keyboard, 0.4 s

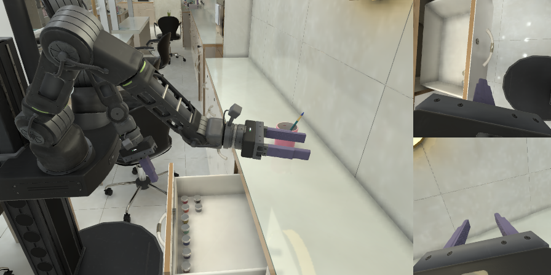R 234 355 585, 98 6 -17, -17 1 -99, 68. L -182 612 786, 38 92 -12, -92 39 5, 0. Camera 779, 0 50 87, 100 0 0

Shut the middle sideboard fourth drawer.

R> r1 w1 z3 L> d23 f50 w3 i5
